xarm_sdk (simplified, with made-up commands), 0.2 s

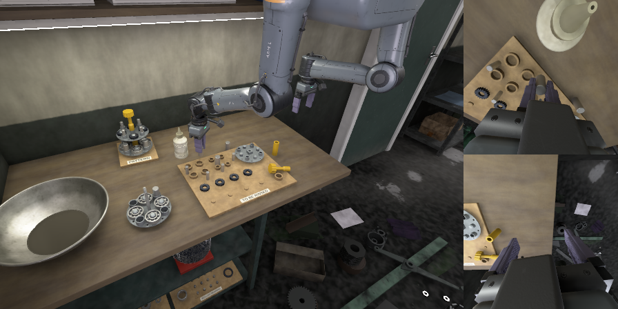R 274 -281 1001, 0 0 -100, 0 -100 0, 94. L 403 222 897, 0 0 -100, 51 -86 0, 22. Base. Camera -345 695 1519, 60 -53 -60, -63 -77 4
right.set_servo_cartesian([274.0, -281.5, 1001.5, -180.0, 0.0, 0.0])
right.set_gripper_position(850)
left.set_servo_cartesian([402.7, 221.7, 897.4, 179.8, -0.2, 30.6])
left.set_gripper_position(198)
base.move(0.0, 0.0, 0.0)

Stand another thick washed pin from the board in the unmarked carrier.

right.set_servo_cartesian([273.6, -281.0, 1001.3, -180.0, 0.0, 0.0])
left.set_servo_cartesian([381.3, 255.9, 915.4, 180.1, 0.2, 31.3])
left.set_gripper_position(0)
base.move(-0.1, 0.0, 0.0)
